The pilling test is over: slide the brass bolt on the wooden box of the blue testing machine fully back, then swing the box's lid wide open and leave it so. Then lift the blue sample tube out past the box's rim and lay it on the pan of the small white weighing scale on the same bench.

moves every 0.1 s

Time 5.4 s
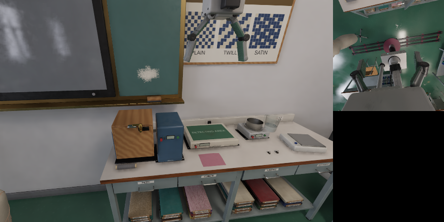C524 R531508347500600500599500511126e549498235

hold
B500503500
B500511500
B500522500
B500534500
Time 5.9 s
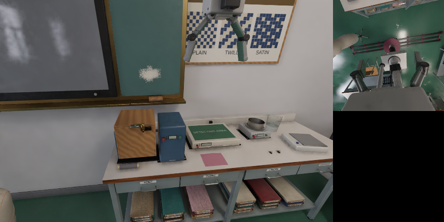C524 R531508347500600500599500511126e550498235

B500544500
B500553500
B500560500
B500566500
B499569500
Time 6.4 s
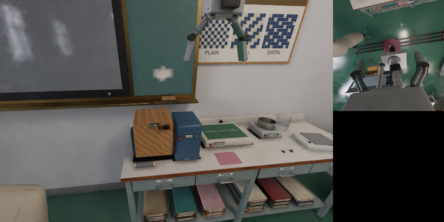C524 R531508347500600500599500511126e552498235

B499571500
B500570500
B500568500
B500564500
B500558500
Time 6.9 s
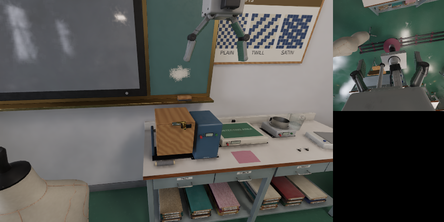C524 R531507347500600500599500511126e552498235

B500550500
B500541500
B500530500
B500519500
B500508500
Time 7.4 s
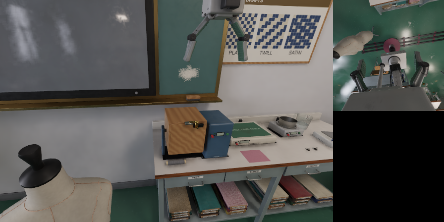C524 R531508347500600500599500511126e550498235

hold
hold
hold
hold
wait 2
R500498500
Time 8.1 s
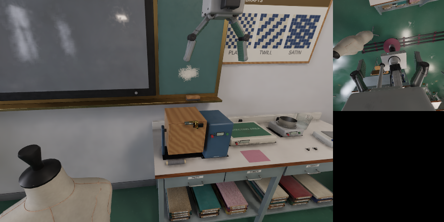C524 R531508347500600500599500511126e549498235

R500491500e500491500
R500482500e500482500
R500476500e500474499
R500476500e500474499
R500483500e500481499
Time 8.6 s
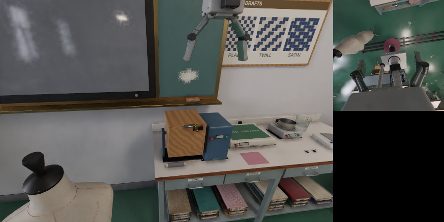C524 R531507347500600500599500511126e549498235

hold
hold
hold
hold
R501505504502500500460
R501513509505500501460
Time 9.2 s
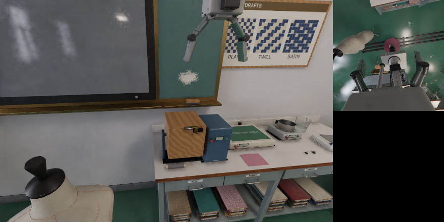C524 R531508348500600500599500511125e549498235

R502526516509500501460
R503536523513500502460
R504546530517500502460
R505552534519500502460
R505556536520500502460
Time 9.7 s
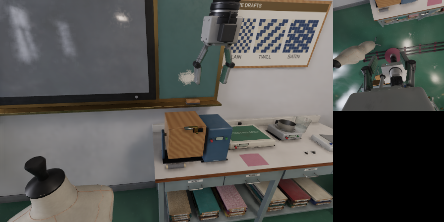C524 R532523357498598518599500511060e550499226

R505557537521500502460
R505557537521500502460
R505557537522500502469
R505557537521500503500
R505557537521500503500
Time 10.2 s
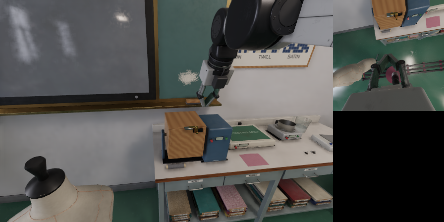C524 R534547373495589546599500511000e550501217

R505556537521500503500
R506556537521500502500
R505556537521500502500
R505556537521500502500
R505556537521500502500
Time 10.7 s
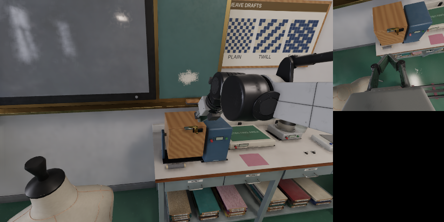C524 R537571388492571570599500511000e549500220

R506556536521500502500
R506556536521500502500
R505556536521500502500
R505554535520500502500
R505552534518500502500
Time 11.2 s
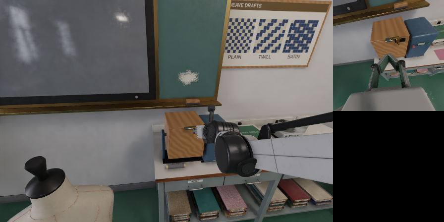C524 R539594404490546588599500511000e547497246

R504550534516500502500
R503549535514500502500
R501545538511500501500
R499540539507500501500
R498531535
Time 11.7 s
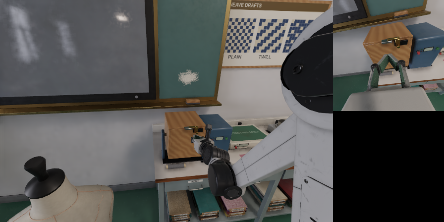C524 R540614419489527596599500511000e547505286

R498523528501500500500
R498514518
R499507509
hold
hold
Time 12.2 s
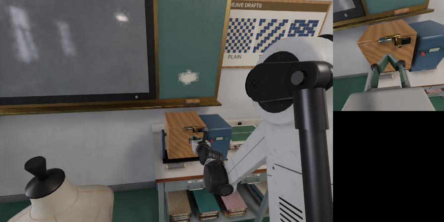C524 R539620426489526596599500511000e547511298

R500500501
R501500507
R501500514
R503501525
R503502533
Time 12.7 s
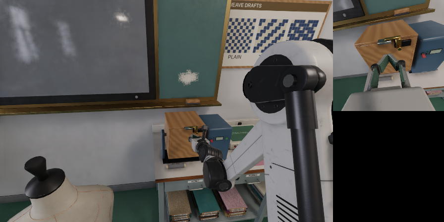C524 R540620432489526596599500511000e547511300

R504502537
R504502535
R508502527
R512501518
R516500510
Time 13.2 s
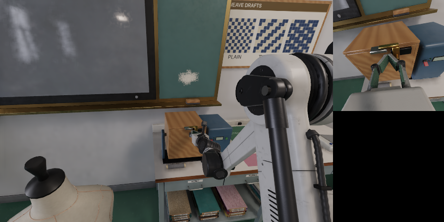C524 R543621444489526596599500511000e548516306

R518500505
R517500503
R516500502
R513500502
R511500502
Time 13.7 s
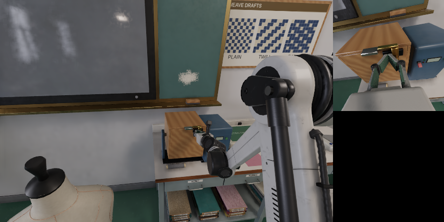C524 R549621445489526596599500511000e551516307

R509500502
R508500502
R506500501
hold
hold
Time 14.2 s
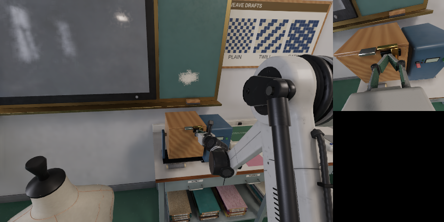C524 R551621445489526596599500512000e552516307

hold
R496500499
R488501498
R475501497
R463501496
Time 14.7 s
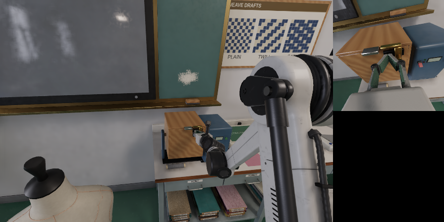C524 R546621444489526596599500511000e550516307

R462501501
R469500506
R480495509
R488489508
R495480504
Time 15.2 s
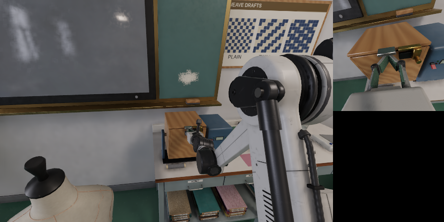C524 R536619446489526596599500511000e545516307

R498472503
R499460504
R498449507
R498441512
R498439517
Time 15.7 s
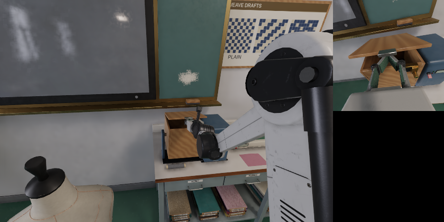C524 R535601450489527596599500511000e545509296

R497439522
R497441527
R496443533
R495446537
R494449542
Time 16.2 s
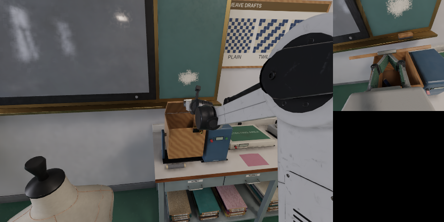C524 R534577462489527596599500511000e545506289

R494453545
R494457549
R493462553
R493467556
R493472559
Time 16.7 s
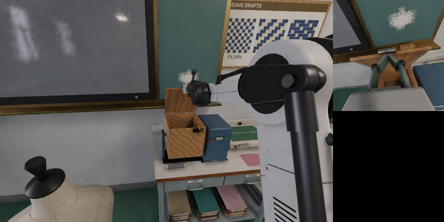C524 R531560483489527596599500511000e545511299

R493477561
R493482561
R493488558
R493493553
R494497544
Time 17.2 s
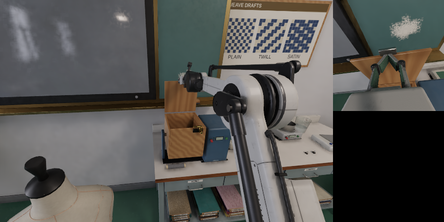C524 R528554508489527596599500511000e543525319

R495499536
R497501527
R498501520
R498502516
R498501513
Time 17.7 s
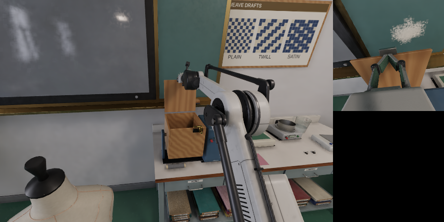C524 R527554518489526596599500511000e542536330

R499501509
hold
hold
hold
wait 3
R500502495498500500500
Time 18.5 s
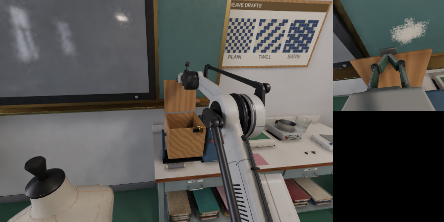C524 R527554520489526596599500511000e542539332

R501505488495500500500
R503510476490500499500
R504515468486500498540
R505524465481500498540
R504531467479500497540
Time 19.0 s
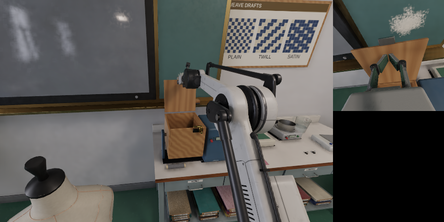C524 R528559511490539591599500511010e542532326

R504538472477500497540
R503542476476500497535
R503544478476500497500
R503545479476500497500
R503545479476500497500
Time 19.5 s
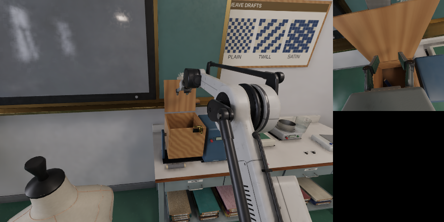C524 R529576500492567574599500511058e542532326

R502544479476500497500
R502544479476500497500
R502544479476500497500
R503544479476500497500
R503544479476500497500
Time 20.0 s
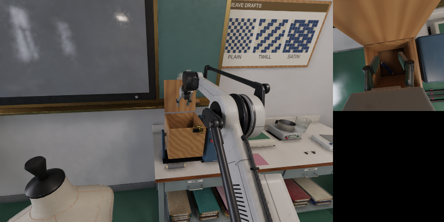C524 R530594491495588548599500511058e542541333

R503544478476500497500
R502543478476500497500
R502541480477500497500
R502537482479500498500
R501529486484500498500
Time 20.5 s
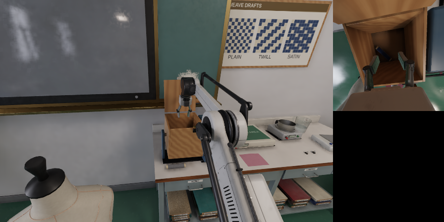C524 R531611482498598517599500511058e541557344

R501521489488500499500
hold
R500505497
hold
hold
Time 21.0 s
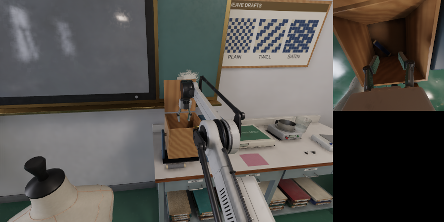C524 R532617480499600507599500511058e541565348

hold
hold
R500501500500502500500
R499502500500506500500
R498504499499511500500
R497505498499516500500
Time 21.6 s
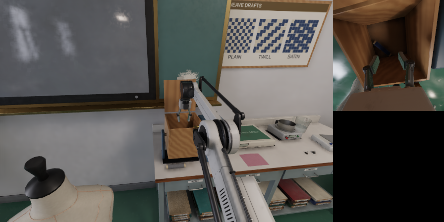C524 R531617479499600507600500506058e540565348

R497506498499519501500
R497507498500522501500
R497507497500523501500
R496508497500524500500
R496508497499524500500
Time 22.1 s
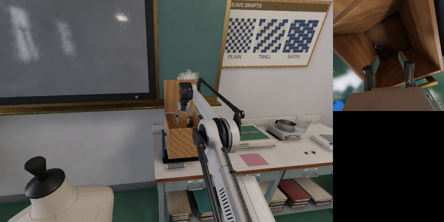C524 R530620478500600506597501475058e540563347

R496508497499524501500
R497508497499524501500
R497507497499524501500
R497507497499524500500
R497508498499524500500
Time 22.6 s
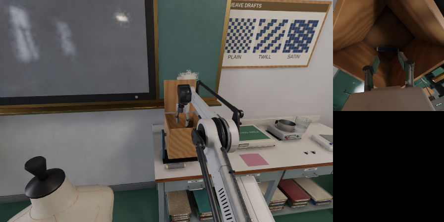C524 R529623477501600505583501444058e539563347

R497508497500525501500
R497508497500525501500
R497507497500524501500
R497507497499524501500
R496507497499524501500
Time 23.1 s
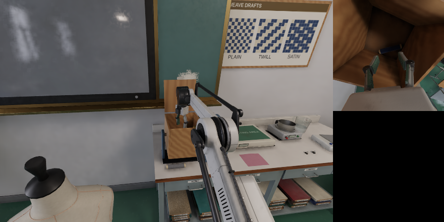C524 R527626476502600504558502418058e538562346

R496508497499524501500
R496508497499524500500
R496508498499524500500
R497508498499524501500
R496508497500524501500
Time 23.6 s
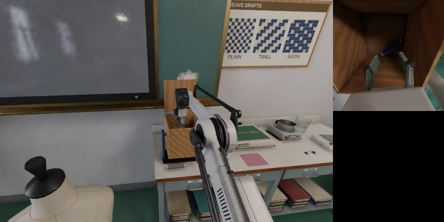C524 R526630475502600501526501403058e537563347

R497507497500524501500
R496507497500524500500
R496507497499524501500
R496508497499524501500
R496507497499524501500
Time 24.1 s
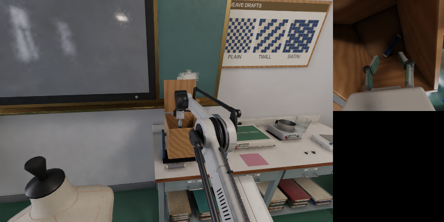C524 R524633474501600500491501400058e537563346

R497507497499524501500
R496508497499524500500
R496508497499524500500
R496508497500524501500
R496508498500524501500
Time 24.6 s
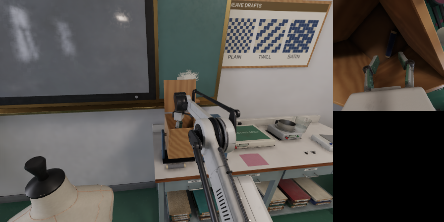C524 R523636472500600499457499409058e536563346

R497507498500524501500
R497507497499524501500
R496507497499523501500
R497508497499522501500
R497509498500519500500
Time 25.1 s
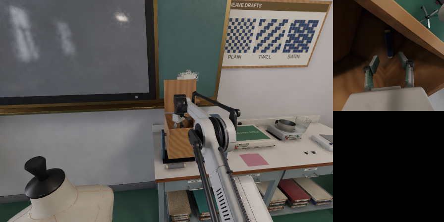C524 R521639471498600499430498429058e536562346

R498512498500516500500
R498520499500511500500
R499530499
R500541500500503500500
R501547500
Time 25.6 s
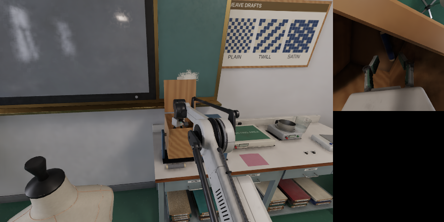C524 R521649471498600499419498441058e536564347

R501542500
R501532500
R500519500
hold
hold
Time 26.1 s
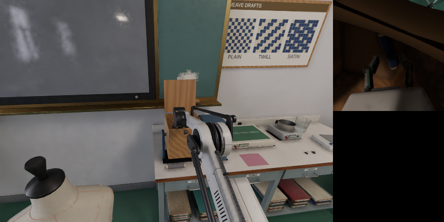C524 R521661471498600499419498441058e536569349

hold
hold
R500505500
R499511499
R499516499
R499517499
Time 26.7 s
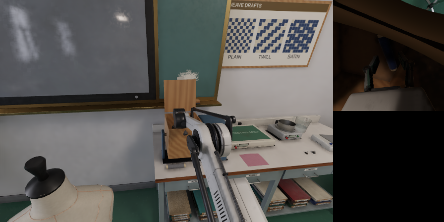C524 R521664471498600499419498441058e536570349

R499516500
R500514500
R500509500
hold
hold
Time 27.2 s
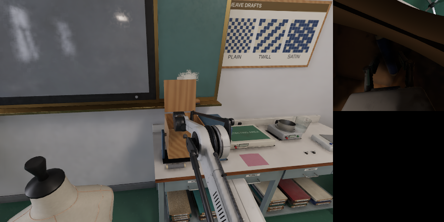C524 R520669471498600499419498441058e535572350

R500501500500500500460
R500501500500500500460
R500500500500500500460
R500500500500500500460
R500500500499500500466
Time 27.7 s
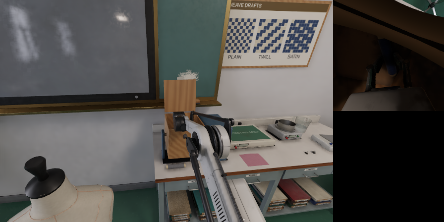C524 R520669471498600499419498441030e535572350

hold
hold
R500501500500500500500
hold
hold
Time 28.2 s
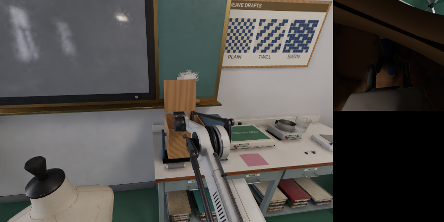C524 R520669471498600499419498441027e535572350

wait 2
R500494500
R500486500
R500473500
R500462500
R500449500
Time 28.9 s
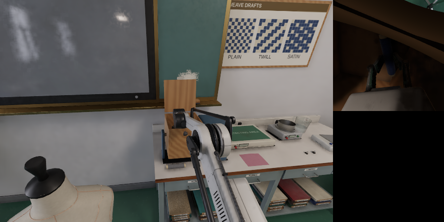C524 R520662471498600498419497441027e536569349

R500440500
R500434501
R501433502
R503432504
R505432505
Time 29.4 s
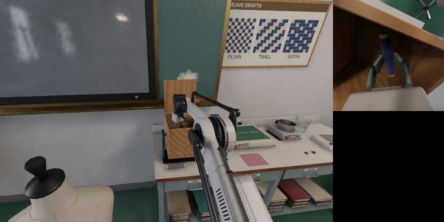C524 R521636471498600498419497441027e536562346

R506432506501500500500
R506433506502500500500
R504437505504500501500
R503443503506500501500
R501455502506500501500
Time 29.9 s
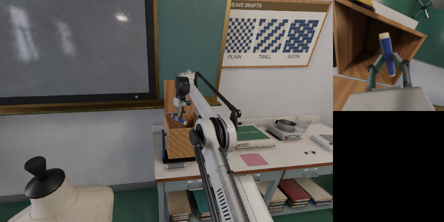C524 R523609473498600501419499441027e537562346

R500467501505500500500
R500481501503500500500
hold
hold
hold
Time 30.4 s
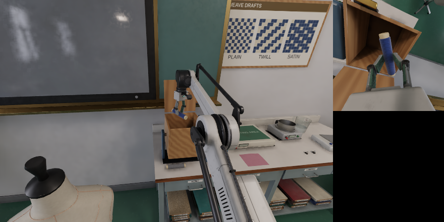C524 R523600474497600506419501441027e537559345

hold
B500499500
B500496500
B500492500
B500488500
B500484500
